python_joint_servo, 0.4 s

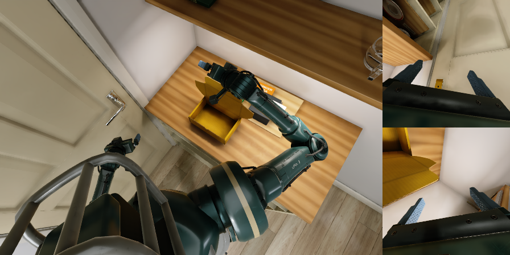R joints 11 62 6 129 52 -72 79, 488 -346 329, 82 9 -57, 38 66 65, 110. L joints 16 23 -36 122 7 -84 35, 466 119 125, 64 -10 -76, 16 99 0, 110. Torso joints 479. Base. Camera 59 -171 953, 37 -1 -93, -37 -92 -13
right.servo_j([0.198, 1.078, 0.110, 2.247, 0.906, -1.253, 1.380])
right.gripper.move(0.110)
left.servo_j([0.279, 0.408, -0.636, 2.124, 0.123, -1.474, 0.608])
left.gripper.move(0.110)
torso.move(0.479)
base.move(0.000, 0.000, 0.000)

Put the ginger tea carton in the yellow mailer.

right.servo_j([-0.108, 0.853, 0.395, 2.037, 0.916, -0.938, 1.265])
